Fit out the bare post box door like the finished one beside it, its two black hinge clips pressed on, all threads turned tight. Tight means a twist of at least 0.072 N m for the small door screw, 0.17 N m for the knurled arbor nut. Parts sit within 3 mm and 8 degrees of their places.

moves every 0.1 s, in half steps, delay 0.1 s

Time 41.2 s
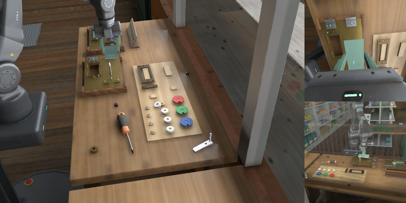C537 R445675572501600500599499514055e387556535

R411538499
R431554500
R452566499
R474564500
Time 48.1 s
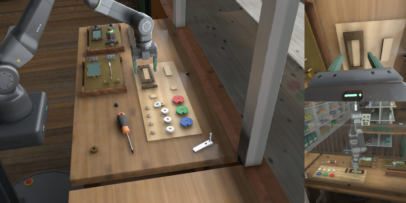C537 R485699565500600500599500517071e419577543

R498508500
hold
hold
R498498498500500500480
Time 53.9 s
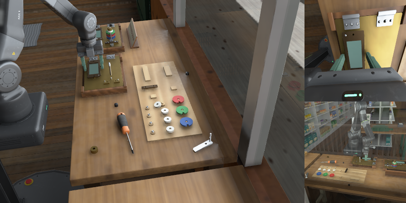C537 R425696572500600500599500515067e385558544

R501468496
R505454493500500500471
R520434477500502500500
R537424459500504500500
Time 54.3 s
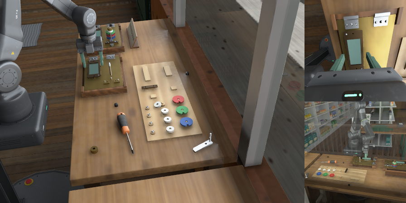C537 R426689571500600500599500515067e382555540

R553436441500514500500
R563456429500524500500
R570476424500526500500
R573488422500524500500
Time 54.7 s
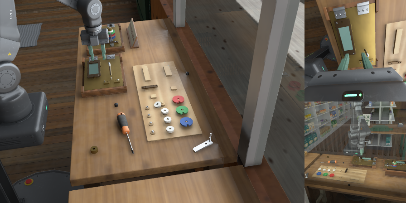C537 R436676560500600500600500505038e380551528

R575498420500524500500
R575500418498522498500
R575500418498522498500
R575500420498522500500
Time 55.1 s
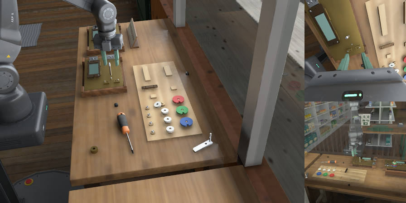C537 R453675543500600501599500487038e388553523

R575500420500522500500
R573500420500522500500
R573500420498520498500
R573500420498520498500
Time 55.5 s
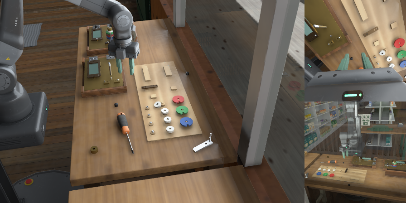C537 R469675526499600501596501471038e399556518

R573498422500522500500
R573498422500522500500
R573500422498522498500
R571500420498522498500
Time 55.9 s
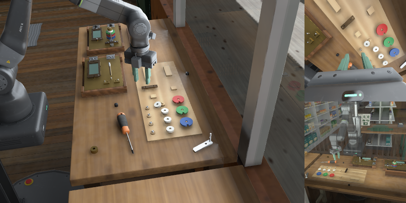C537 R485675509500600501590501456038e411561512

R573498422500522500500
R573498422500520500500
R573498422498520498500
R573498422498522498500
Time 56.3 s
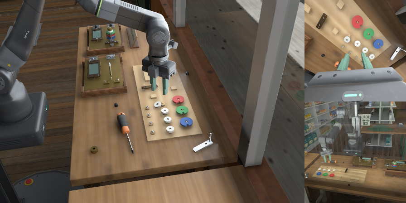C537 R501675492500600501582501442038e423570505

R573498422500522500500
R573500422500522500500
R573502422500522498500
R570504424500524498500
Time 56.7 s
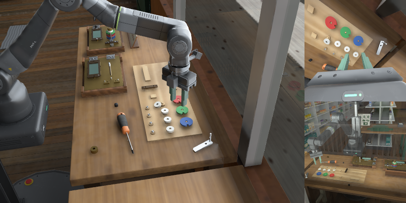C537 R518675474500600500571501429038e435581497

R568514425498526500500
R565528429498526500500
R555546442500518498500
R541556458
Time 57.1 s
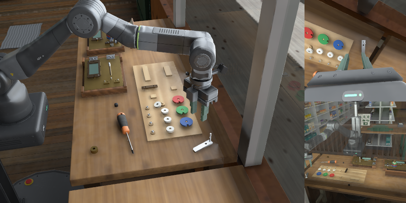C537 R533678458499600500556500417038e447601488

R524556477
R509548491
R500526498
R498506500
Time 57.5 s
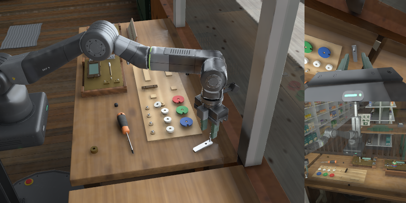C537 R539691452500600501554501416038e454616484

hold
hold
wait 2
R497498504
R497496506
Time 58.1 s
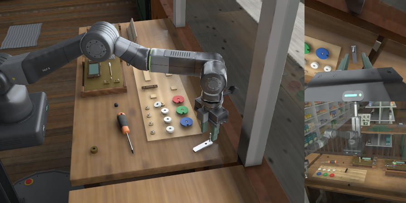C537 R539692451500600501554500416038e454616484

hold
hold
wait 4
R490518500500500500494
R484536500
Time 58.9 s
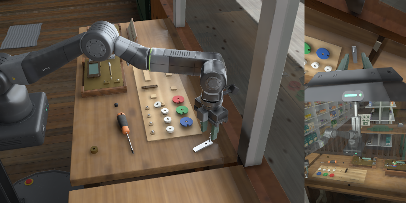C537 R539691452500600501554500416038e454616484

R486540500498502500500
R492532501
R495528503500500500500
R496526501
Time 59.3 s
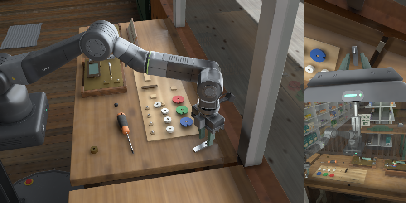C537 R537700452500600500553500415032e454615484

R498518502
R498508502
hold
hold
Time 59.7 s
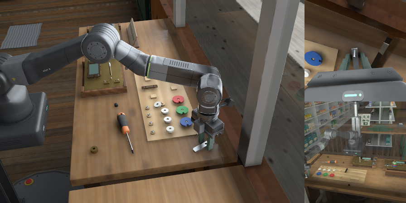C537 R537704452500600500553500415032e454617484

R498498502500500500479
hold
hold
hold
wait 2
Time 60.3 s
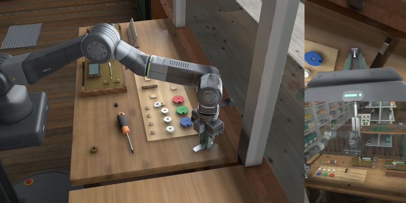C537 R537704452500600500553500415017e454617484

hold
R498498502500500500492
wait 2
R498488502
R496478501
R493466505
R486458512
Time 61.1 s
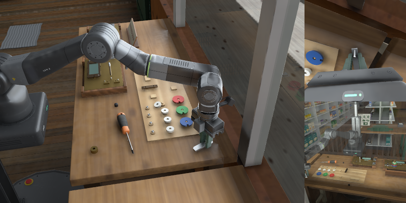C537 R537702452500600500553500415017e454616484

R468450536500498500500
R447448559500492500500
R432456575498480500500
R425472580500466500500
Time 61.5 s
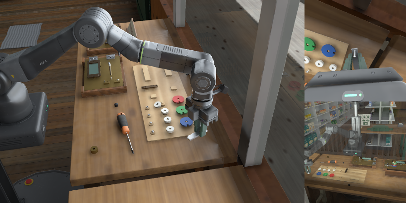C537 R531693458500600500555500417017e448602488

R425484582500464502500
R425490582500466502500
R425492582500470500500
R425494582500472500500
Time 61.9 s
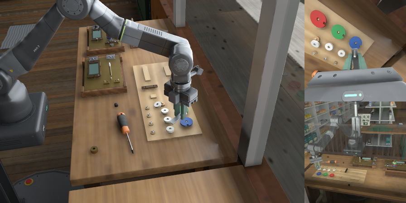C537 R515689476500600500574500433017e437584497

R425498582500472500500
R425500582502472502500
R425498580502474502500
R425498580500474500500
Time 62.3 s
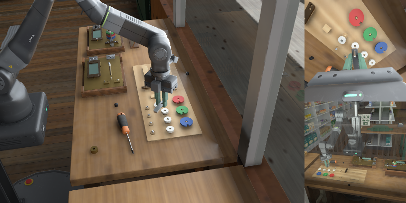C537 R499688493500600500587500450017e427573506

R425498582500472500500
R425498582500472500500
R425498580500474500500
R425498580500472500500
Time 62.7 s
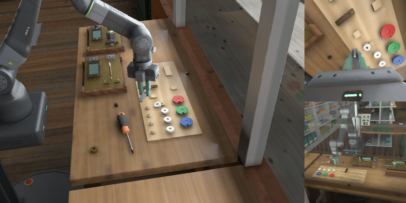C537 R483688511500600500595500469017e416565515

R425498580502472500500
R425498580502470502500
R425500580500466502500
R425502580500466500500
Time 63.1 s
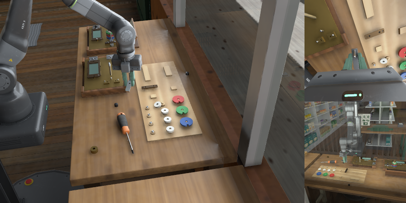C537 R467688528500600500600500490017e406560522

R428504576502470500500
R435506567502478500500
R450512551500488500500
R464514535
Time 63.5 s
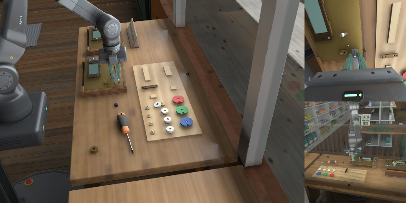C537 R452690545500600500599500512017e397558530

R481510517
hold
R498498498502500500500
R500498498
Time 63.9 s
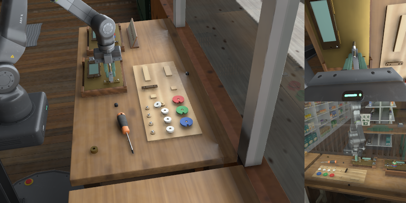C537 R447692550500600500599500514017e396558533

hold
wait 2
R498498498
R499500496
hold
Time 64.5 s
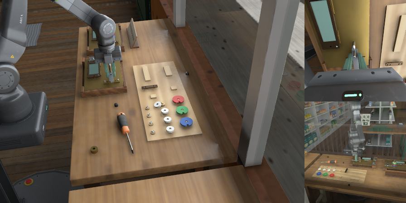C537 R447692550500600500599500514017e396558533

hold
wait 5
R498504498
R498508498
R498510500
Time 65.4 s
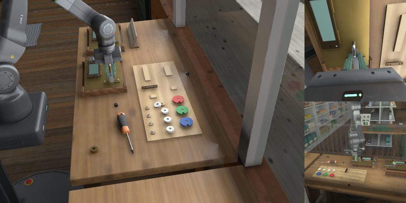C537 R447693549500600500599500514017e396558533

R498508500
R498508498
R498510498
R498510498
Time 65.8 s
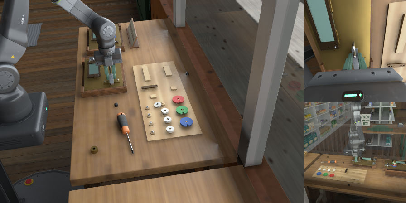C537 R447695549500600500599500514017e398559534

R498508500
hold
hold
hold
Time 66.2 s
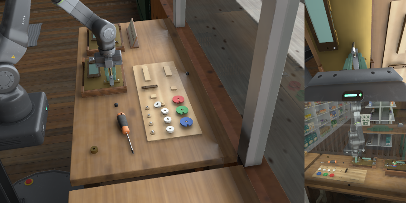C537 R447697549500600500599500514017e399560535

R498500498500500500510
R498500498500500500509
hold
hold
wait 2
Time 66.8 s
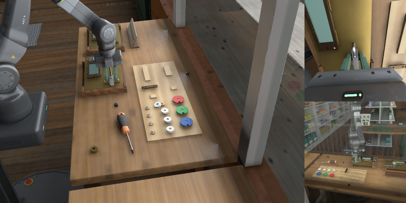C537 R447697549500600500599500514027e399560535

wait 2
R498484498
R498470498
R500470498
R509478497500500500540
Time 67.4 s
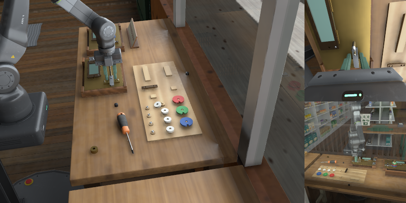C537 R447694549500600500599500514026e397559533

R540480490500500500540
R569478482500500500540
R586484477500500500540
R590492477500500500540
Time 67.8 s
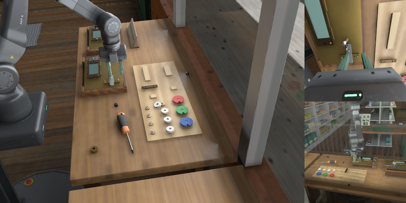C537 R455689547500600500599500514049e399559531

R592498478
R590500477
R586506477
R578512478
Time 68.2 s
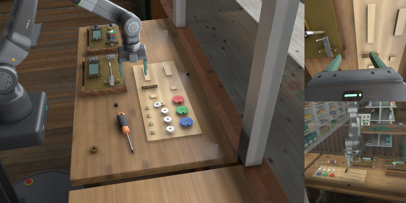C537 R475688543499600500599501514089e411565529

R557518484
R534520491
R515514496
hold
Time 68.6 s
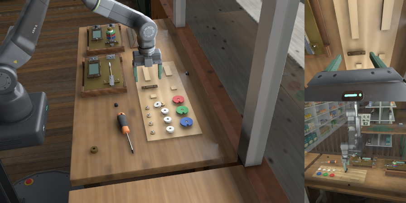C537 R489692539499600500599501514089e420572529

hold
hold
hold
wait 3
R497514493500500498494
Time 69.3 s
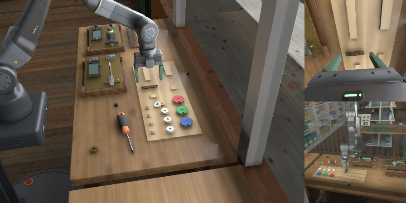C537 R489693539500600500599500514089e421572529

R498528488
R500530490500500500500
R499524496
R498516500
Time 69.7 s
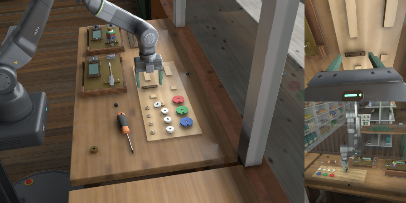C537 R489698538500600500599500514083e423574529

R498508500
hold
hold
R498498500500500500481
hold
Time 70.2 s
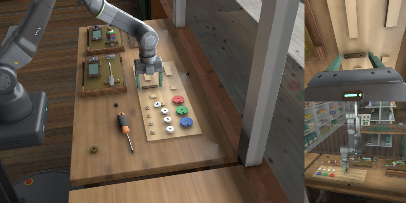C537 R489700538500600500599500514083e424576530

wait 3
R498498500500500500494
hold
hold
R498490498
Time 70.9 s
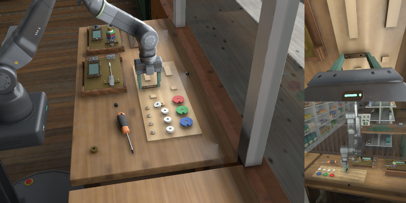C537 R489700538500600500599500514069e424576530

R496478497
R492466499
R481458503
R448456508
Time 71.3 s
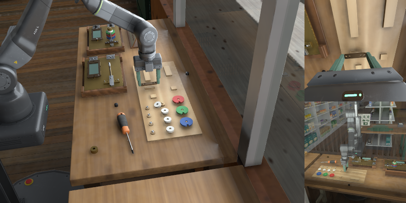C537 R488695538500600500599500514069e422573529

R413458511
R393472514
R388488515
R390500516
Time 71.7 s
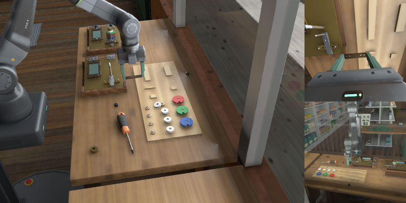C537 R470688541501600500599499514069e409563528

R397504515
R417510512
R444516508
R473512504
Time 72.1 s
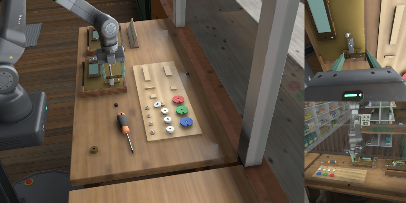C537 R450690544500600500599500514069e397557529

hold
R498498498
hold
hold
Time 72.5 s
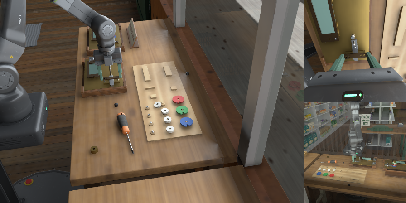C537 R448691544500600500599500514069e396557530

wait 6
R498502500
R498504500
R498506500
R500508498
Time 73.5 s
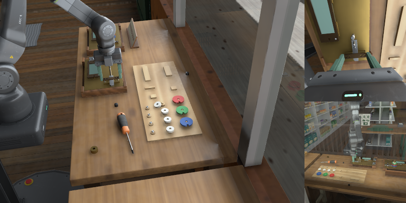C537 R448692544500600500599500514069e396557530

R500508498
R498508500
R498508500
R498510500
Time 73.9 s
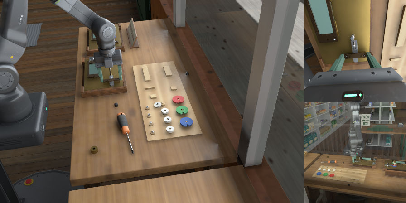C537 R448694544500600500599500514069e398558531

R498506500
R498502500
R498498500
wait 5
R500498500500500500510
hold
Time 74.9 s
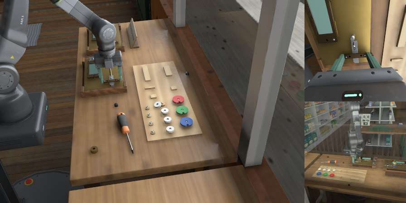C537 R448694544500600500599500514069e398559531

hold
R498500500
hold
hold
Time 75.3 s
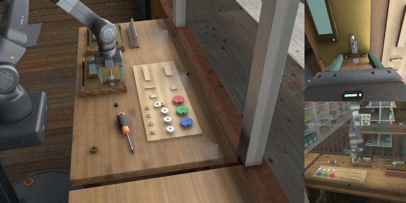C537 R448694544500600500599500514079e398559531

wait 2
R498492498
R500484498
R510476489
R521476479502504498469
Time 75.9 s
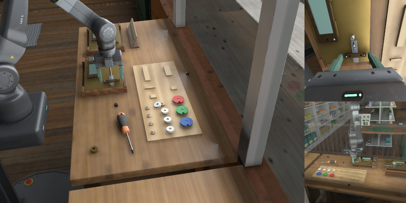C537 R448693544500600500599500514079e397558531

R539480468507520497500
R551484459509536495500
R560488454513552492500
R562492453516564490500
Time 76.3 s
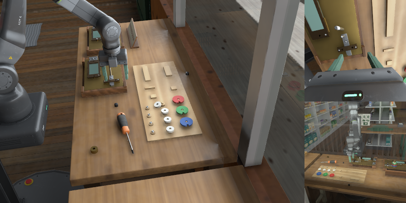C537 R456689538502600504600498500065e399557525

R569494448516570488500
R573496442516570488500
R576498441516568488500
R576500441516568488500
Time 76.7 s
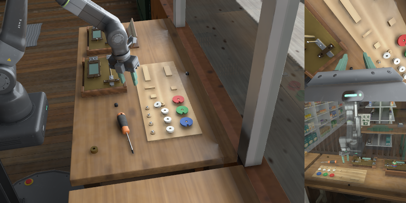C537 R471688527514598512587494451048e404558518

R571500444518570489500
R564500449518568491500
R558502454514558490500
R551506457509544491500
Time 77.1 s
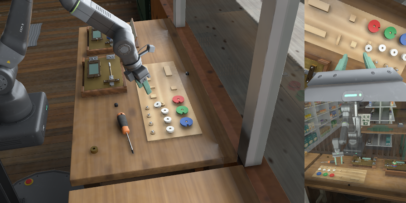C537 R487688515528595514551497414048e410561512

R542512464505526495500
R532516473
R517510484
hold
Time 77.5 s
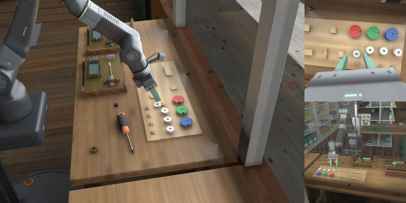C537 R497691507534593511531500405048e417565510

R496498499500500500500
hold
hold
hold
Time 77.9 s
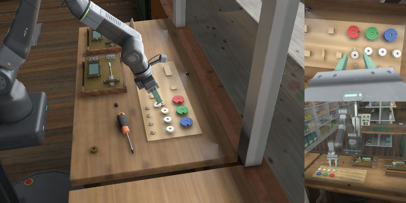C537 R497691506534593511531500405048e417566509

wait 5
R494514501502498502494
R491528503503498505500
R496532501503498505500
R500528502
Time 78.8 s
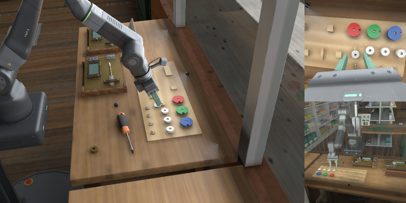C537 R497695507532594513532502405048e419567509

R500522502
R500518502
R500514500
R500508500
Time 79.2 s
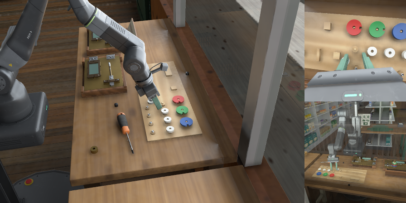C537 R497700507531594514533503405042e423570509

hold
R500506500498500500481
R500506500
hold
